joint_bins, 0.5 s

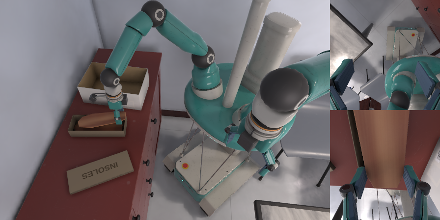R joints 1 33 96 -26 53 52, 517 -242 91, 0 0 -100, -61 -79 0, 61. L joints -8 11 66 -20 105 3, 429 291 404, 0 0 -100, 0 -100 0, 96. Torso joints 506. Camera 744 375 910, -39 -49 -78, -78 62 0

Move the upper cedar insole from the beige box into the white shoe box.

125 122 123 132 139 125 137 128 128 128 128 128 128 255 128
